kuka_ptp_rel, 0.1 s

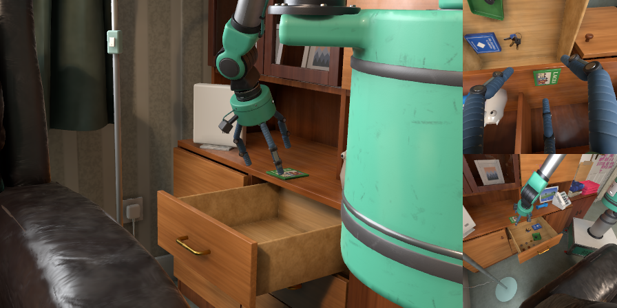R joints -32 57 33 55 -50 33 79, 850 358 203, 37 -26 -89, 14 96 -23, 114. Torso joints 110. Camera -642 167 574, 95 19 -23, 20 -98 2

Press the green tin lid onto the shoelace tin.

PTP_REL {A1 1.27, A2 1.98, A3 -2.49, A4 -1.62, A5 4.30, A6 1.44, A7 -4.57}
